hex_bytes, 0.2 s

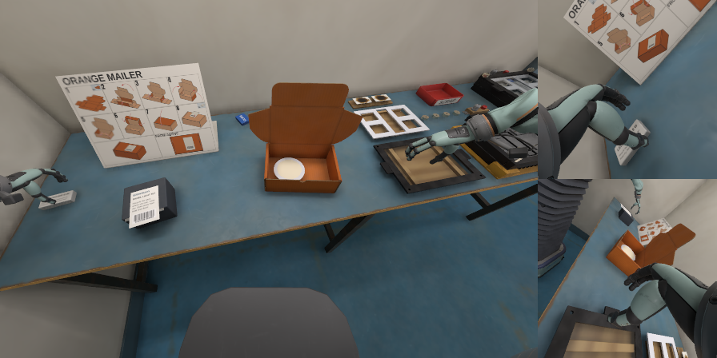R 447 417 356, -9 100 2, -98 -9 19, 54, tips 13 6 104, 18 73 105, 3 72 105. L -633 479 287, 0 100 6, 14 6 -99, 59, tips 12 -3 105, 18 -75 105, 4 -75 105. Base. Head 0 46. Camera 554, 0 83 56, 100 0 0

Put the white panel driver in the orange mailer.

80680380580080080053E8008008008008008008008008005FE7AB84D7D07DD64D442800800800800800800800800800800800800800800
